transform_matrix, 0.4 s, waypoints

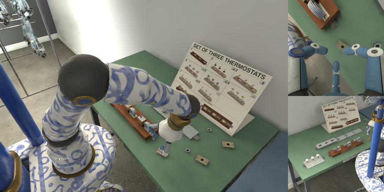R 387 -106 923, -15 28 -95, 47 -83 -32, 40, tips 0 -30 133, 24 14 132, -24 14 132. Base. Camera 124 -490 1559, 34 68 -65, 89 -46 -2
matrix: 0.873 0.465 -0.148 0.387 0.488 -0.827 0.279 -0.106 0.007 -0.316 -0.949 0.923; gripper: 0.040; thumb: 0.000 -0.030 0.133; index: 0.024 0.014 0.132; middle: -0.024 0.014 0.132
base: 0.000 0.000 0.000

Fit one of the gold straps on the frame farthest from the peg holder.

matrix: 0.867 0.476 -0.146 0.385 0.497 -0.824 0.273 -0.100 0.010 -0.309 -0.951 0.854; gripper: 0.042; index: 0.025 0.015 0.132; middle: -0.025 0.014 0.132
